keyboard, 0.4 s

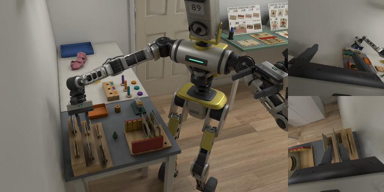R -268 730 835, 19 85 -49, -95 4 -30, 25. L 342 420 696, -93 23 -29, -30 -1 95, 110. Base. Camera 919, 0 55 83, 100 0 0

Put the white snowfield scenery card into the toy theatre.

R> d8 f35 s8 k1 j2
